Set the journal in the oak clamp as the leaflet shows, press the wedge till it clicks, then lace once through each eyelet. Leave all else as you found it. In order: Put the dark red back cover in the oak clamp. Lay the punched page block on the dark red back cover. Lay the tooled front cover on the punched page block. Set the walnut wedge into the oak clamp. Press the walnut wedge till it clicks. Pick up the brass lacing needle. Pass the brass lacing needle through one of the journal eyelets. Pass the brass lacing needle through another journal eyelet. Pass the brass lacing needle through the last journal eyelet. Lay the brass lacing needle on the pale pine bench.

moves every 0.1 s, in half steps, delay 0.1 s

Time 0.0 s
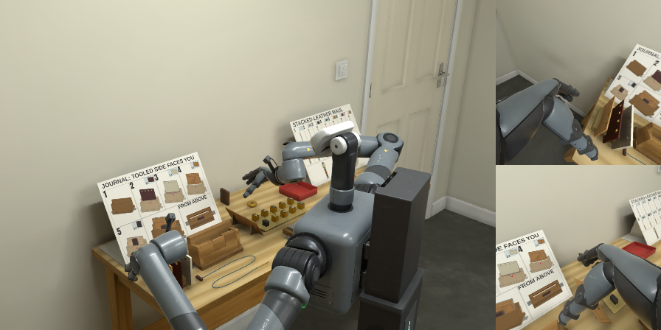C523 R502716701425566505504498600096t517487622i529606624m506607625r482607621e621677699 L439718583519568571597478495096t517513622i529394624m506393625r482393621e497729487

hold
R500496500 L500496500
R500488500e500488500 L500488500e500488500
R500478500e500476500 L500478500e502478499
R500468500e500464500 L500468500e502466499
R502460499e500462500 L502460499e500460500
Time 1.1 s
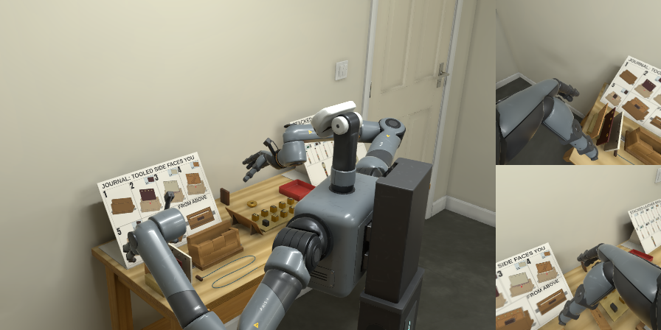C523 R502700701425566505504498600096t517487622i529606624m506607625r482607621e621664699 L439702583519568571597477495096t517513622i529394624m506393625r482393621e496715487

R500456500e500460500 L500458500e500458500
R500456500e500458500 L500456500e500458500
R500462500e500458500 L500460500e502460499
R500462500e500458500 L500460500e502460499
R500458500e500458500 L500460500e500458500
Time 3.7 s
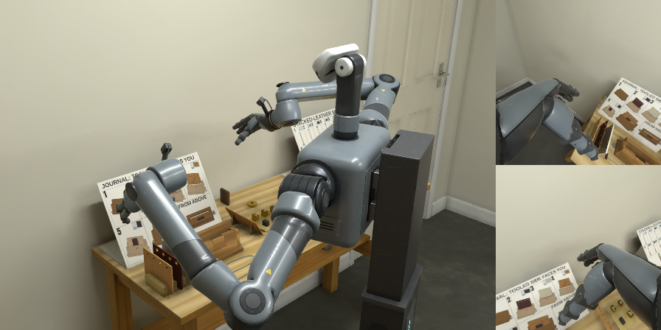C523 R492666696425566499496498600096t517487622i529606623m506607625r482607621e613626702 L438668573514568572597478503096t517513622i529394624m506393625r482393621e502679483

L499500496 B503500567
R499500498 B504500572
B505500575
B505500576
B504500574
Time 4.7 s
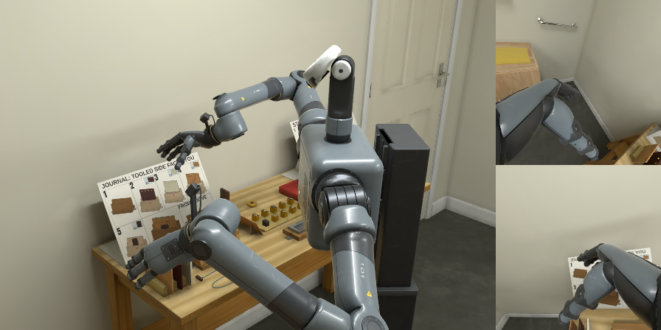C523 R442666642435566463449498586096t517487622i529606623m506607625r482607621e545625706 L455668509477568570584477549096t517513622i529394624m506393625r482393621e555679461

R501500504 L499500504 B501500516
B499500504
R501500504 L499498504 B491500496
B480500491
B469501487
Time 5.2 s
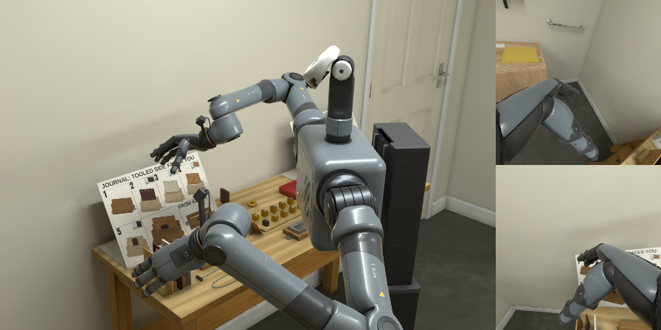C523 R441666638436566460446498584096t517487622i529606623m506607625r482607621e539626705 L458668505475568569582477552096t517513622i529394623m506393625r482393621e562679461

B459501483
B450501482
B443501481
R504498501 B439501478
B435502476
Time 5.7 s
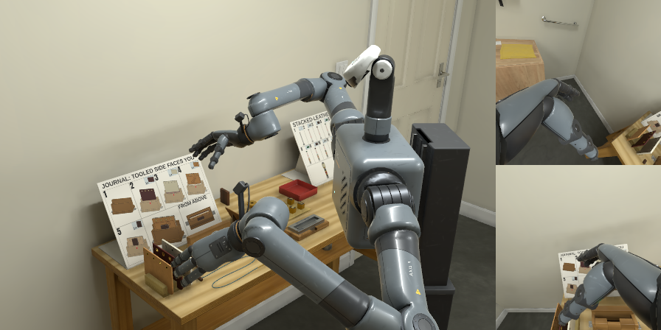C523 R472666648434566465451498587096t517487622i529606623m506607625r482607621e570627708 L480668514479568570585478547096t517513622i529394623m506393625r482393621e578679463

L500500500 B433502476
R504498501 B434502477
B438501480
B441501481
B448501482
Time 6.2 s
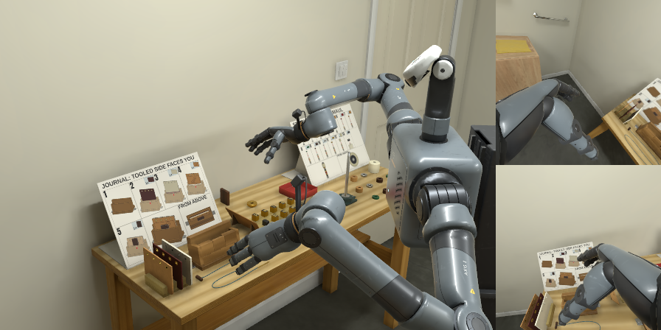C523 R515665658430566471459498591096t517487622i529606623m506607625r482607621e617628709 L511667524485568572589478539096t517513622i529394623m506393625r482393621e603679464

R493502498 B455501484
B466501488
L496502499 B476500493
B487500497
B499500496
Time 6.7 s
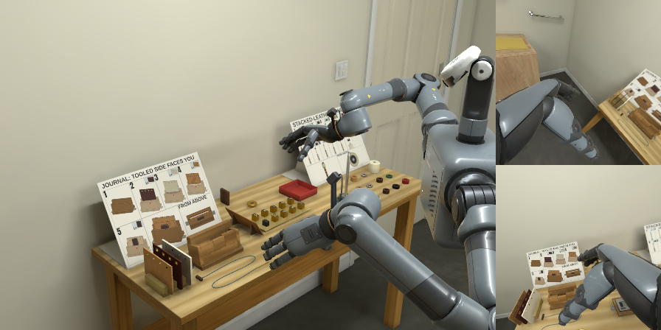C523 R538665661429566474463497593096t517487622i529606623m506607625r482607621e646627707 L528667527489568572591478535096t517513622i529394623m506393625r482393621e618679463

B512500485
B525500469
R493504504 L491502505 B538499453
B547498441
R495504506 L492502509 B554497432
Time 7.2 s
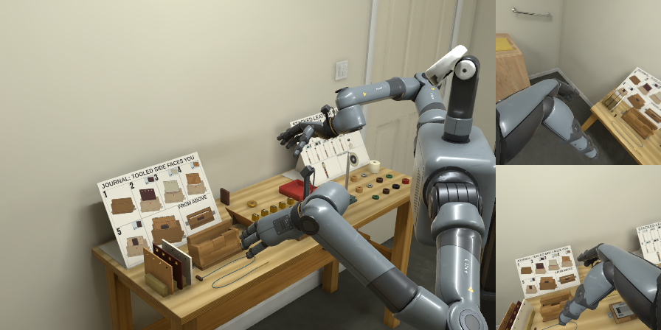C523 R534665674427566481473497596096t517487622i529606623m506607625r482607621e647627709 L511667542496568573594478526096t517513622i529394623m506393625r482393621e601679468

B558496428
R501500504 B560496427
B558496432
B552497438
R504500499 L504498499 B545497447
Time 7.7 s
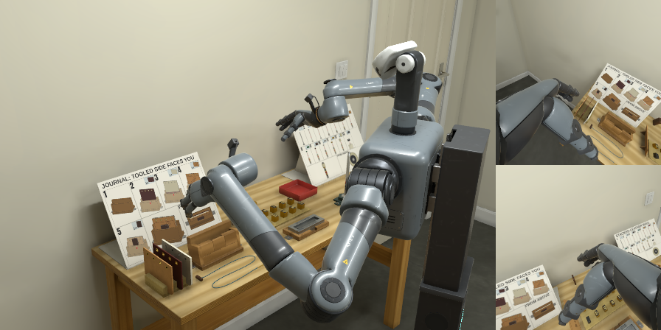C523 R532666710425566501499498600096t517487622i529606623m506607625r482607621e651628714 L475668589516568571597477500096t517513622i529394623m506393625r482393621e543679493

B535498459
B523499475
R505496494 L508496491 B510499491
R503494491
L505498490
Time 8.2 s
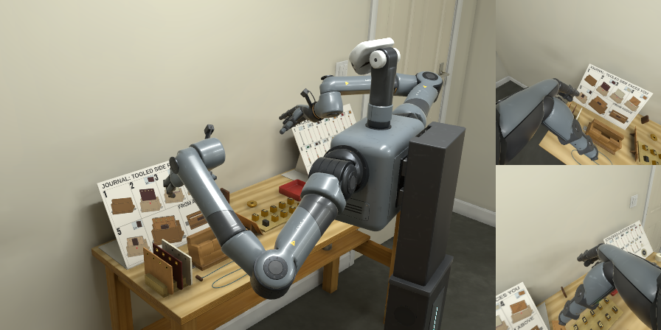C523 R534666726425566509510498599096t517487622i529606623m506607625r482607621e653628716 L464668611524568569597477489096t517513622i529394623m506393625r482393621e517679511

hold
hold
hold
B500500500
Lr501507501
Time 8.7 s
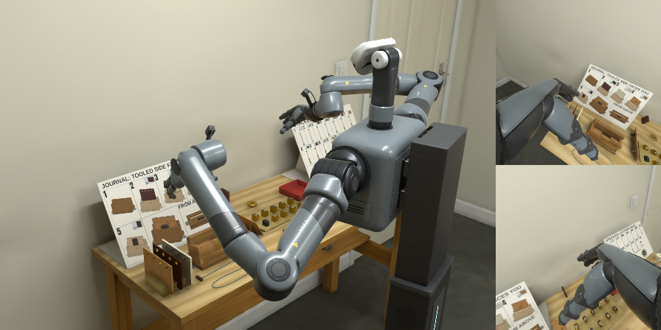C523 R534666725425566509510498600096t517487622i529606623m506607625r482607621e653627716 L464668610523568569597477490096t517513622i529394623m506393625r482393621e518679511

Lr503532498
Lr505561475
Lr504556450
Lr502530454
hold
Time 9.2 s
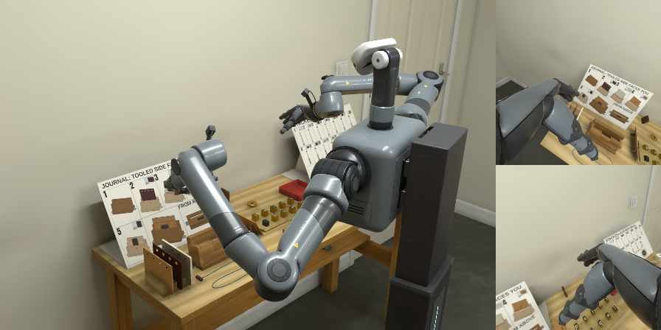C523 R534666724425566509510498600096t517487622i529606623m506607625r482607621e653627716 L464668610523568569597478490096t517513622i529394623m506393625r487454596e518679511

Lr500501493
Lr500500495
Rm500499500
Rm500488501r501494501 Lr500499497
Rm500457489r503467498
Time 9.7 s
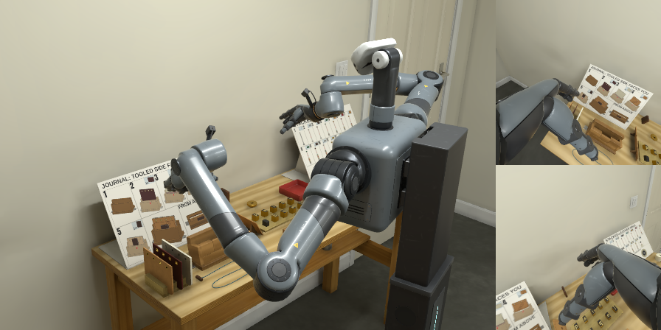C523 R534666724425566509510498600096t517487622i529606623m506606625r482607621e653627716 L464668610523568569597478490096t517513622i529394623m506393625r487460567e518679511

Ri500499500m500442465r505439475
Rm500457456r504446454
Rm500481467r502471452
Rr500493474
Rm500498493r500498492
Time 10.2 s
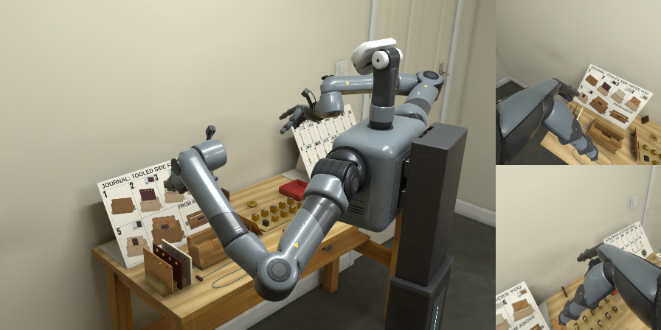C523 R534666724425566509510498599071t517487622i529605624m506545581r487541574e653627716 L464668610523568569597478490096t517513622i529394623m506393625r487460567e518679511

Rm500499495r500500495
hold
L501502504
L502506512501500496500
L503508522500500494500
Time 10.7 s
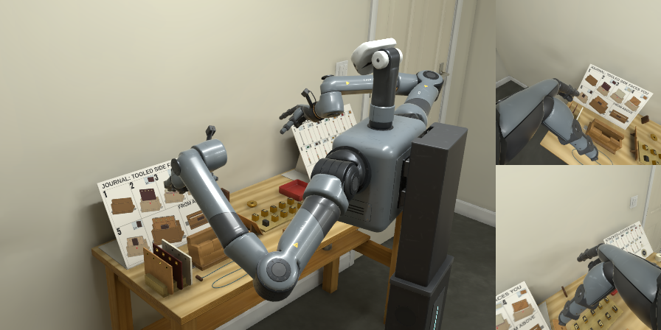C523 R534666724425566509510498600071t517487622i529605624m506544575r487540567e653627716 L465668610523568569597477490096t517513622i529394623m506393625r487460567e517679511

L503512530499500492500e480500515
L504518541499500490500e473502521
L507522548498502488500e468498525
L511526553496502489500e465494528
L514530558496500487500
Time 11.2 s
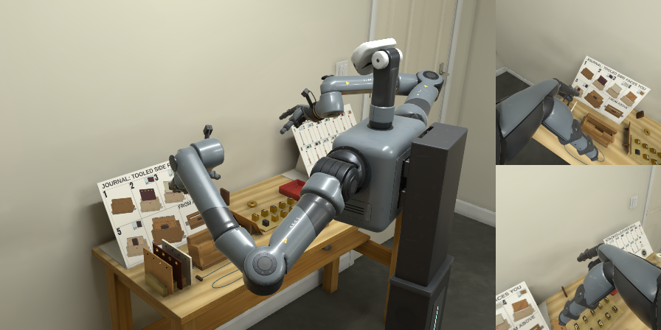C523 R534666724425566509510498599071t517487622i529605624m506544575r487540567e653627716 L466673621531566568594468489096t517513622i529394623m506393625r487460567e511679515

L515534562493498485500
L519536565489498487500e455482537
L520542563488496487500e455476537
L519546559486494490500e456474539
L517548555482492491500e456474539
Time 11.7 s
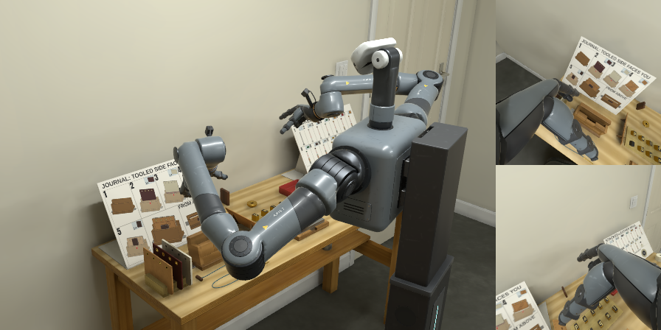C523 R534666724425566509510498599071t517487622i529605624m506543575r487540567e653626716 L472683637538568563589455495096t517513622i529394623m506393625r487460567e500675525

L515552548479490494500e456466545
L513554540479488498500e459460542
L505556530479486500500e463456537
L497556518478484503500e466454540
L488554508477482507500e469450541
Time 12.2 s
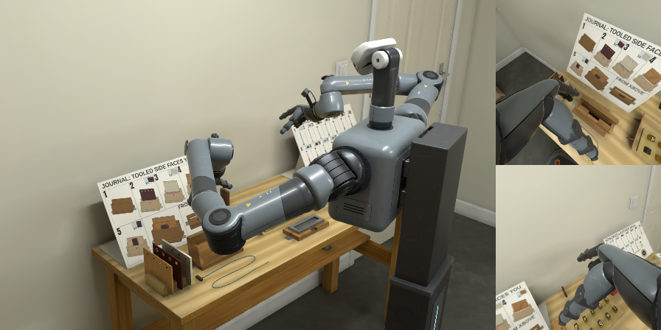C523 R534666724425566509510498599071t517487622i529605624m506543575r487540567e653627716 L475699648534578553587453514096t517513622i529394623m506393625r487460567e488666537

L479550498476480512500e472448538
L469544487478478515500e477448534
L461538477479476519500e481446527
L455530470481476521500e485446526
L449522466483478520500e489452526
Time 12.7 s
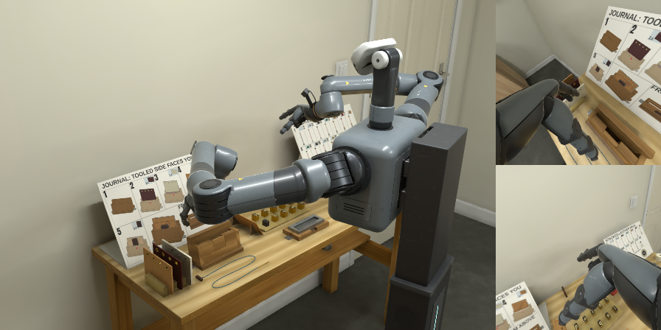C523 R534666724425566509510498599071t517487622i529605624m506543575r487540567e653627716 L466712645512591540587471540096t517513622i529394623m506393625r487460567e482652547

L446516462486478521500e491452519
L447508460488480521500e495456516
L447502458488480521500e497460516
L452498461490482520500e498466513
L455494464493484519500e499470511
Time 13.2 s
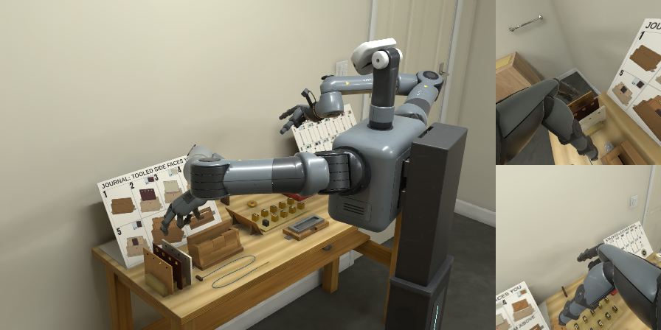C523 R534666724425566509510498599071t517487622i529605624m506543575r487540567e653627716 L450715634487595529580493559096t517513622i529394623m506393625r487460567e480639552

L461492468495488516500e501472508
L469492474495490512500e501478508
L478492482497492509500e501486502
L486494488498494507500e501490502
hold
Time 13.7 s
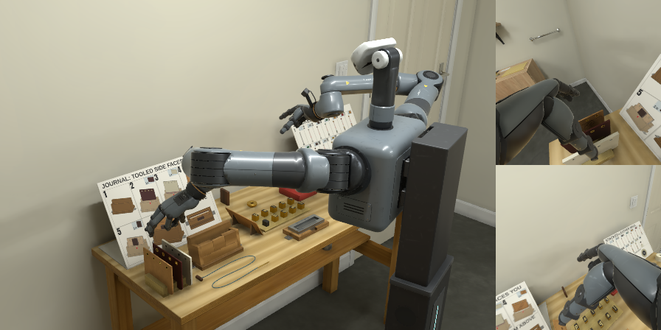C523 R534665724425566509510498600071t517487622i529605624m506543575r487540567e653627716 L441713627472593523574505567096t517513622i529394623m506393625r487460567e480632553

hold
hold
L500502500t500499500
L500518500t500494502i499506501m500506500
L502536499t500489502i499511501m500512500
L502552499t500486501i499511501m500512500
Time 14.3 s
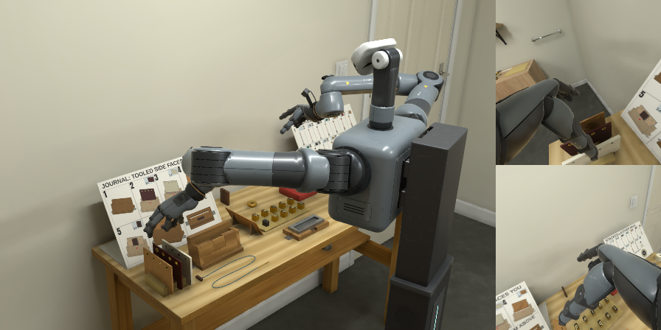C523 R534666724425566509510498600071t517487622i529605624m506543575r487540567e653627716 L440714626472593523574506567096t517512622i529396624m506394625r487460567e480633554

L499560498t500489500i499512500m500512500
L499550498t500491499i499512500m500512500
L500534500t500489500i499511500m500512500
L502516499t500486500i499511500m500512500
Lt500487500i499512500m500512500
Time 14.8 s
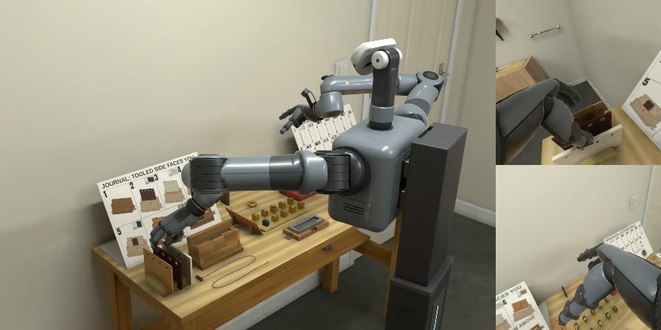C523 R534666724425566509510498600071t517487622i529605624m506543575r487540567e653627716 L440727626472593523574506567061t517493623i527416625m506415625r487460567e479639557

Lt500490500i499512500m500512500
Lt500491500i499513500m500512500
Lt500491500i499506500m500511500
Lt500490500i499506500m500505500
Lt500498499i500504499m500502499
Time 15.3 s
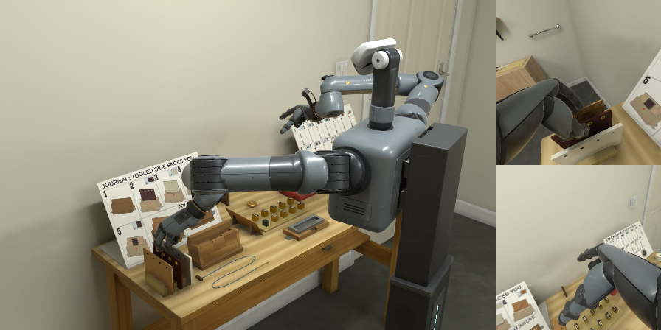C523 R534666724425566509510498600071t517487622i529605624m506543575r487540567e653627716 L440728626472593523574506567026t517476624i525434625m506434625r487460567e479639557

Lt501487496i499511497m500508497r500500498
L500500500t500498500i500501500m500502500r500501500
Lt500493498i500503499m500503499r500500499
Lt499505502i500496502m500497502r500500501
Lt500499500i500501500m500501500
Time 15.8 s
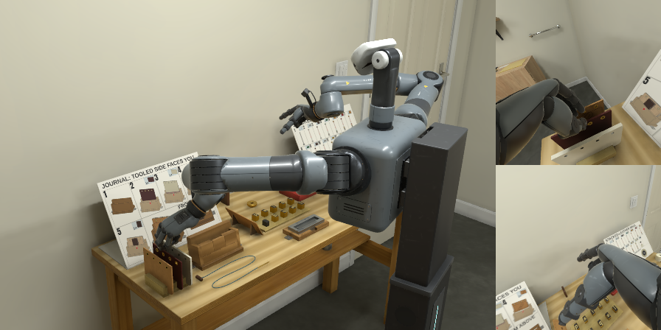C523 R534666724425566509510498600071t517487622i529605624m506543575r487540567e653627716 L440728626472593523574506567009t517466622i525440624m506440623r487460566e479639557

Lt501491498i500505499m500505499r500500498
Lt500501501i500499500m500499500r500500501
Lr500500501
hold
hold
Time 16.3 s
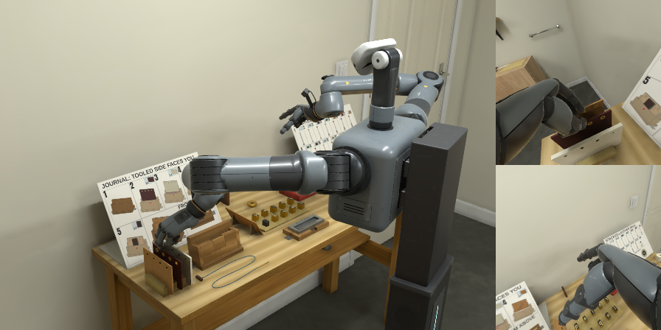C523 R534666724425566509510498600071t517487622i529605624m506543575r487540567e653627716 L440728626472593523574506567012t517467623i525439624m506438624r487460567e479639557

Li500499500
Lt500501500
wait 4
L499512498498500501500
L500524494
L502532493501500502500
L501534496501500502500
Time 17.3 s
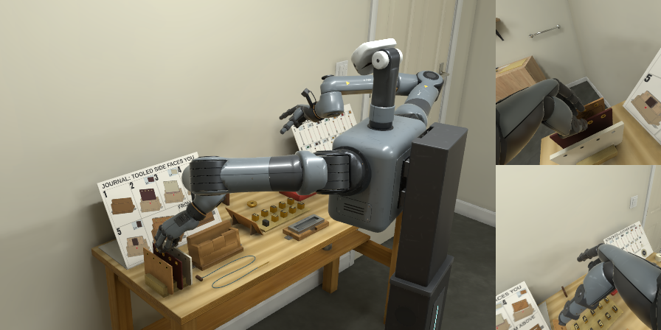C523 R534666724425566509510498600071t517487622i529605624m506543575r487540567e653627716 L440730626471593522574507567015t517469624i525437625m506438624r487460567e479641558

L501530497
L502520499
L500510500
hold
hold
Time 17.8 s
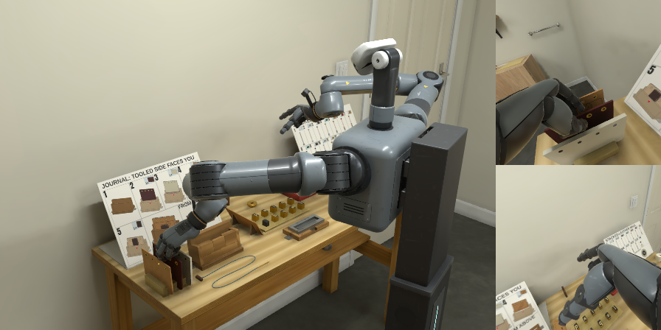C523 R534666724425566509510498600071t517487622i529605624m506543575r487540567e653627716 L441737625471593522574507567015t517469624i525437625m506438624r487460567e479644560

Lm500499501
hold
Lm500498501
Lt500494500i500505500m500505500
hold
Lt500494500i500505500m500506500
Lt500495500i500505500m500505500
L502500499t500495500i500505500m500505500
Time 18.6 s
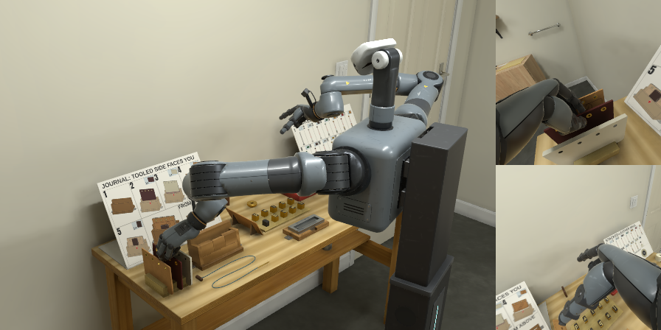C523 R534666724425566509510498600071t517487622i529605624m506543575r487540567e653627716 L440737625471593522574507567004t517464624i524442625m506443625r487460567e479644560

Lt500498500i499506500m500501500
Lt501493497i500503498m500503498r500500499
Lt502485494i500506497m500507496r500500497
Lt503479491i499508496m500509495
Li499509496r500500497
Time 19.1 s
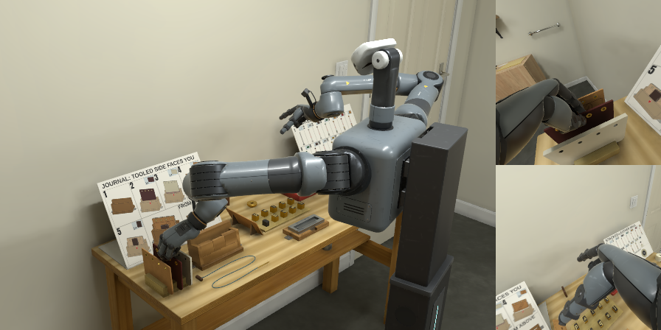C523 R534666724425566509510498600071t517487622i529605624m506543575r487540567e653627716 L441737625471593522574507567000t517461624i524445625m506446625r487460566e479644559

Lm500509495r500500497
Lt502482493i499510496r500500497
Lr500500497
hold
Lr500499497
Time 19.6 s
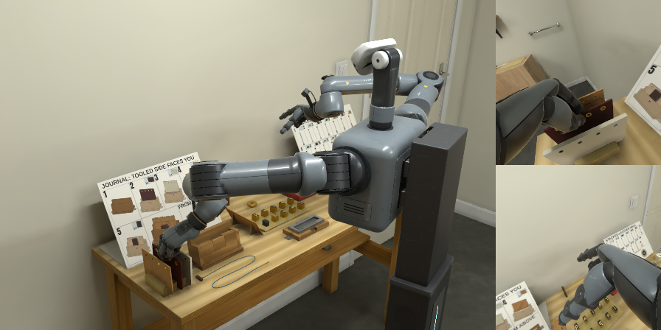C523 R534666724425566509510498600071t517487622i529605624m506543575r487540567e653627716 L441737625471593522574507567000t517460623i524445624m506446624r487460560e479644559

L500488500
L500468500
L500442500r500499498
L500416500
L500400500
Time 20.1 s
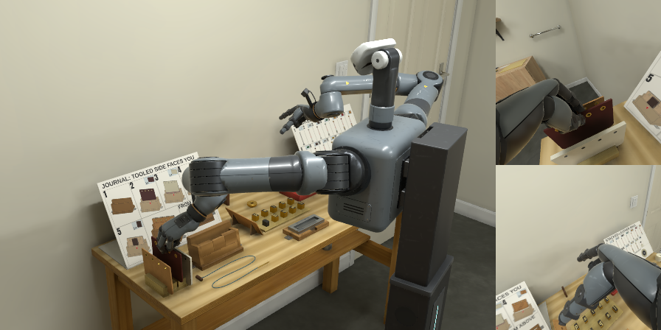C523 R534666724425566509510498600071t517487622i529605624m506543575r487540567e653627716 L440730625471593522574507567000t517460623i524445624m506446624r487459558e479641557

L503392501
L509410503499508498500
L518442511499524496500
L526472517499534496500
L529490518501536496500
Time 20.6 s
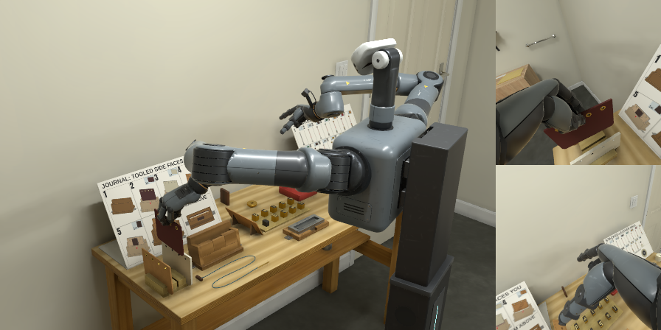C523 R534666724425566509510498600071t517487622i529605624m506543575r487540567e653627716 L444706627475594525581506558000t517460623i524445624m506446624r487458556e481629549

L529498518501536496500
L528500516501538496500
L528500516498538494500e510486478
L529500518500536494500
L529498520501536496500
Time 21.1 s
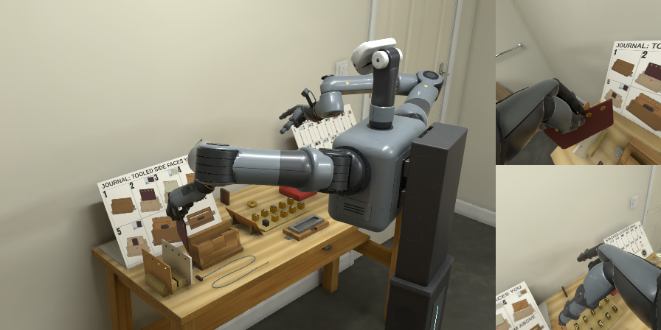C523 R534665724425566509510498600071t517487622i529605624m506543575r487540567e653627716 L452705632489595531596502526000t517460623i524445624m506446624r487458556e484626542

L529500518501538496500
L529500518501538496500
L529500518501536496500
L528500523500536494500
L526502528500536494500
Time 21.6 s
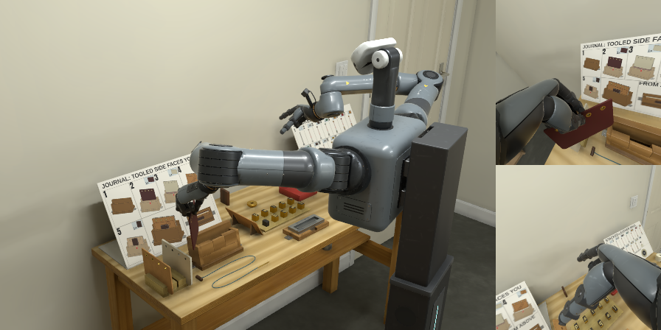C523 R534666724425566509510498600071t517487622i529605624m506543575r487540567e653626716 L461706637504595532600498492000t517460623i524445624m506446624r487458556e486625538

L523506533501538496500
L521508541501538496500
L518510551499536496500
L517512560501536496500
L514516571500536494500e480514555
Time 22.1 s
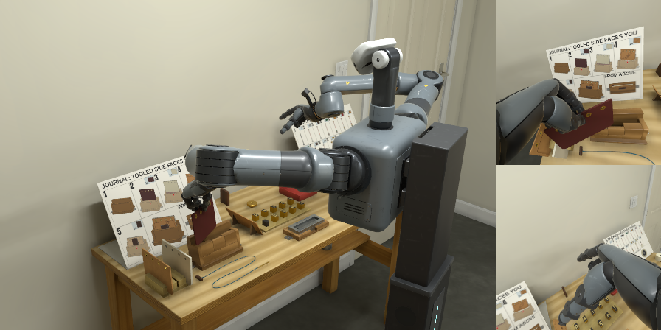C523 R534666724425566509510498599071t517487622i529605624m506543575r487540567e653626716 L467708648519594527591493458000t517460623i524445624m506446624r487458556e484626541

L511520581500536494500
L508522584501536496500
L507522582501534496500
L504516566501526497500
L503512543502518499500
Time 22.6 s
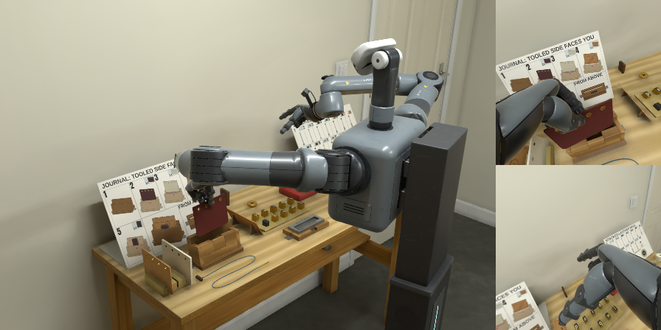C523 R534666724425566509510498599071t517487622i529605624m506543575r487540567e653627716 L471713669532593518571489431000t517460623i524445624m506446624r487458556e479634559

L503506524502510499500
hold
hold
hold
hold
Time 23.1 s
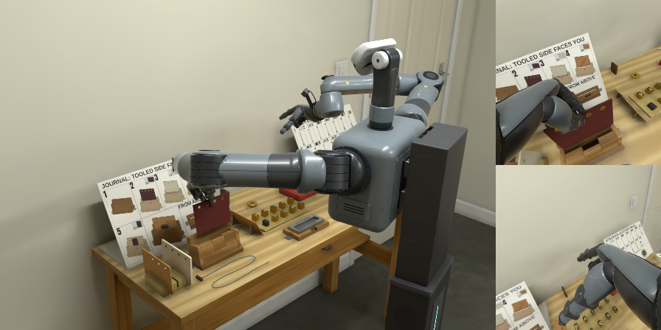C523 R534666724425566509510498600071t517487622i529605624m506543575r487540567e653627716 L471715674533593516567489426000t517460623i524445624m506446624r487458556e478638564

hold
L494512495502502499500
L489524491504504501500
L491534490504504501500
L496536493
L503536495502502499500
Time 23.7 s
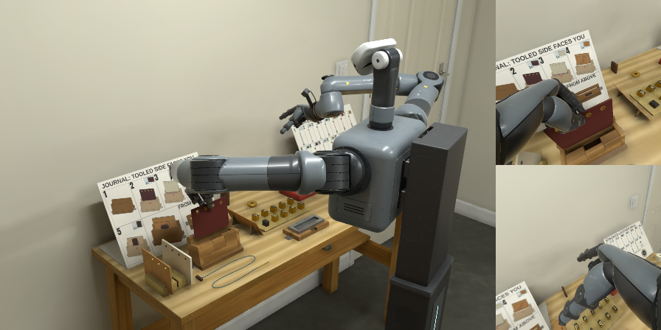C523 R534666724425566509510498600071t517487622i529605624m506543575r487540567e653627716 L470719672534593518565491424000t517460623i524445624m506446624r487458556e478642563

L505536496
L503532497
L501530497497498499500
L501528497
L503524497
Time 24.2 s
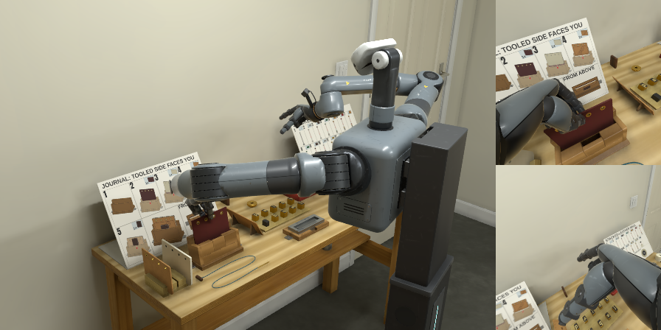C523 R534666724425566509510498600071t517487622i529605624m506543575r487540567e653627716 L470728672534592518564490424000t517460623i524445624m506446624r487458556e479647564

L501512497
hold
hold
L500500500t502486495i499508497m500506497r500499500
Lt500495499i500503499m500502499r500499500
Lt500501500i500499500m500499500r500501500
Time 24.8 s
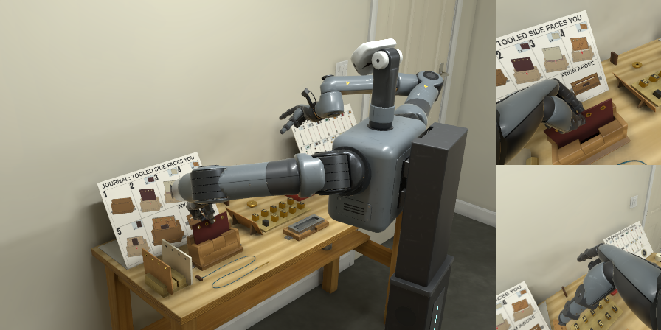C523 R534666724425566509510498600071t517487622i529605624m506543575r487540567e653627716 L471732671534592517565490424000t517460623i524445624m506446624r486458556e479649564

Lt500501500m500499500r500501500
Lt500501500i500498500m500498500
Lt500502500i500498500m500498500
Lt500505500i501494500m500494500r500500502
Lt500506500m500494500r500501505
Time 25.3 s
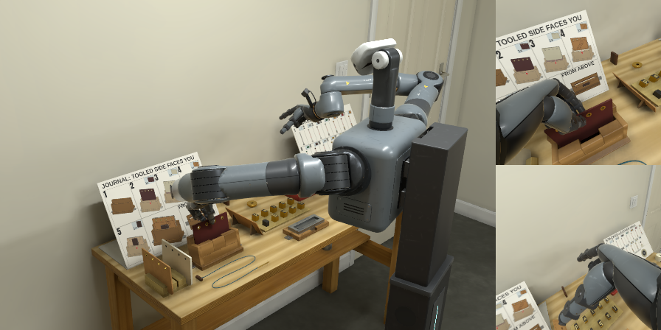C523 R534666724425566509510498600071t517487622i529605624m506543575r487540567e653627716 L471732671534592517565490424004t517463624i524442625m506443625r487458556e479649564

Lt500505500m500495500r500502506
Lr500501506
Lr500500505
hold
Lr500500502
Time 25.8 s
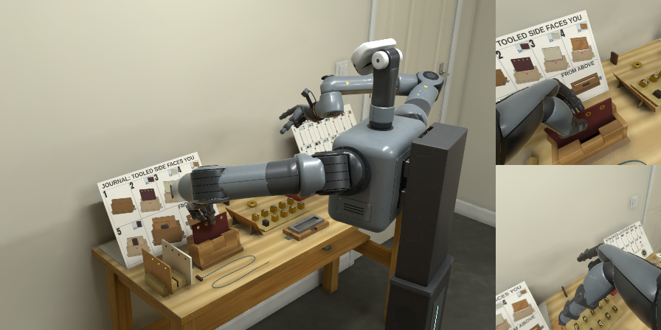C523 R534666724425566509510498600071t517487622i529605624m506543575r487540567e653627716 L471732671534592517565490424015t516469624i525437625m506437625r487460565e479649564

hold
Lr500500501
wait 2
L497480503
L492462502500498500500e497476499
L489458493500488500500e498458492
L487466479499476503500
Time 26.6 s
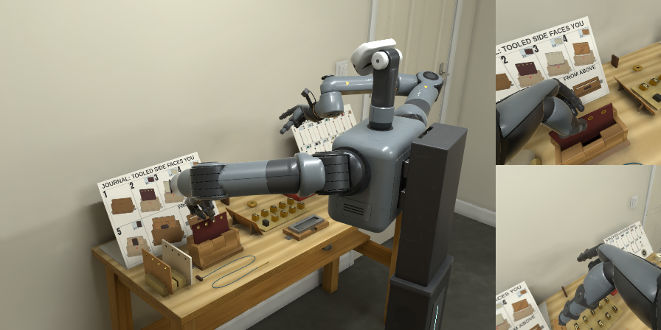C523 R534666724425566509510498599071t517487622i529605624m506543575r487540567e653627716 L469727671534592518566490426015t516469624i525437625m506437625r487460567e479646564

L485474471499468503500
L486484469499466503500
L485488467499466504500
L485488467499464504500
L486486469499464503500
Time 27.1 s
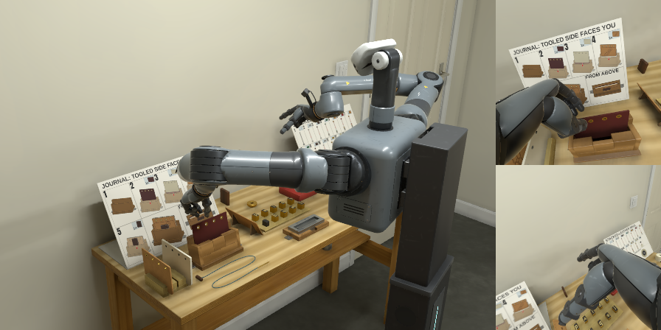C523 R534666724425566509510498600071t517487622i529605624m506543575r487540567e653627716 L465721664524593527586493449015t516469624i525437625m506437625r487460567e479634560

L485486467499464503500
L485490467499464504500
L486490469499464504500
L486494469499464504500
L486496469499464504500
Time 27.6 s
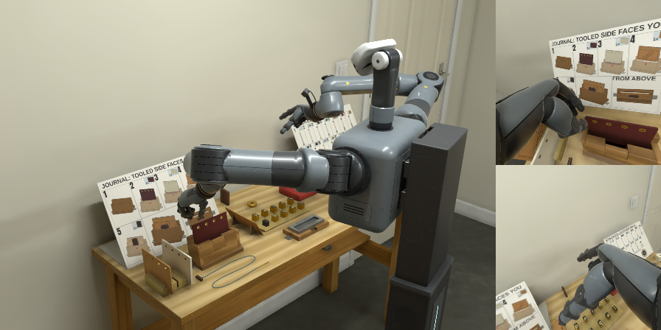C523 R534666724425566509510498600071t517487622i529605624m506543575r487540567e653627716 L460718655510594533598496481015t517469624i525437625m506437625r487460567e480632555

L486500469499464504500
L486502469499466503500
L486506469499466503500
L488510468499464504500
L488514468499464504500
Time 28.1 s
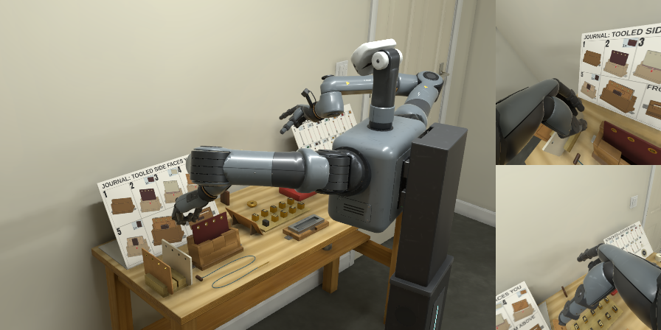C523 R534666724425566509510498600071t517487622i529605624m506543575r487540567e653627716 L455718646496594534599499514015t517469624i525437625m506437625r487460567e480632555

L486516469499464504500
L484518469499464504500
L486520469499464503500
L486520469499464503500e497508518
L487520471499466504500
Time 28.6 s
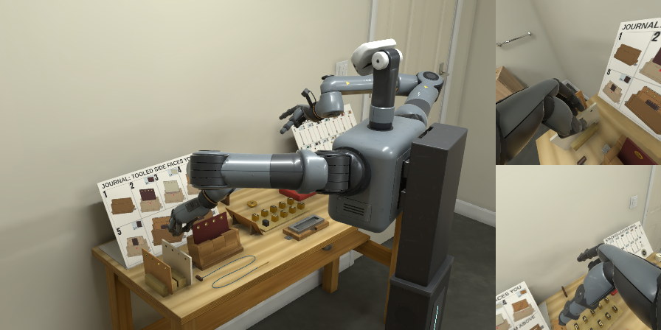C523 R534666724425566509510498600071t517487622i529605624m506543575r487540567e653627716 L451723637482594530588503547015t517469624i525437625m506437625r487460567e479636558

L485518473499468504500
L488516476499474503500
L493510483501482502500
L497506490501488502500
L499502496
